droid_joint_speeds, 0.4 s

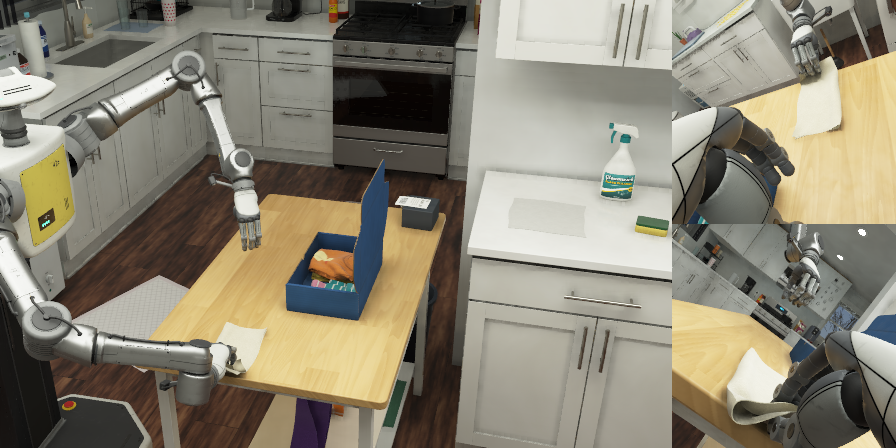R joints 49 45 -52 60 142 -68 -96, 655 -195 21, 0 56 -83, 0 83 56, 1, tips 18 45 132, 25 60 135, 7 65 135, -11 69 131. L joints 109 67 -143 111 11 10 81, 596 216 172, 0 -1 -100, -50 87 0, 43, tips 14 -21 134, 25 -80 135, 6 -80 135, -11 -81 131. Torso joints 740. Base. Camera 1273 -1701 1245, -18 87 -45, 98 21 0

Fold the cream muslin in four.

[0.09, 0.11, -0.13, 0.29, -0.12, 0.19, 0.24, 1.00, 0.000, 0.000, 0.000, 0.000, 0.000, 0.000, 0.000, 0.000, 0.000, 0.000, 0.000, 0.000, 0.00, 0.00, 0.00, 0.00, 0.00, 0.00, 0.00, 0.58, 0.000, 0.000, 0.000, 0.000, 0.000, 0.000, 0.000, 0.000, 0.000, 0.000, 0.000, 0.000, 0.000, 0.000, 0.000, 0.000]
